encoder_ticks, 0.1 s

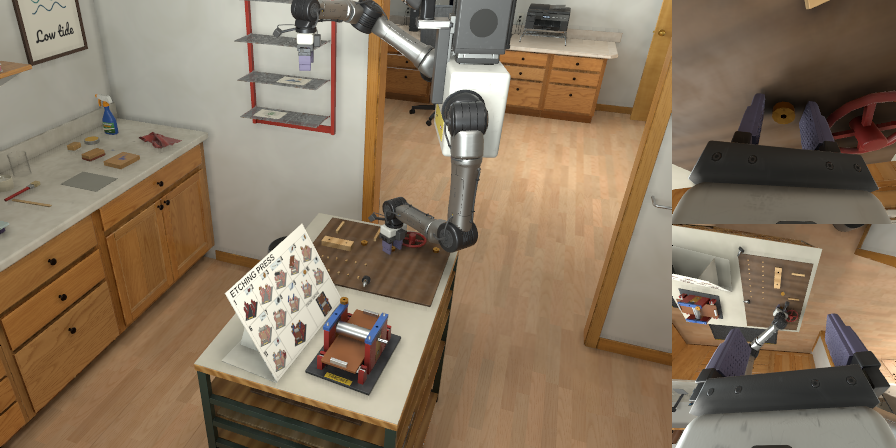R joints 122 21 -99 79 -62 98 -123, 544 -87 699, 0 0 -100, 0 -100 0, 94. L joints -4 8 -55 95 1 -85 8, 217 -2 25, 1 -1 -100, -73 -68 0, 45. Torso joints 748. Base. Camera 345 1841 1195, 4 -86 -50, -100 -5 1
3433,2291,919,2948,1348,3165,654,94,1998,2142,1427,3133,2061,1076,2135,45,748,0,0,2048

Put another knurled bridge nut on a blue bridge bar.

3433,2291,919,2948,1348,3166,654,94,1998,2142,1427,3133,2061,1076,2135,5,748,0,0,2048
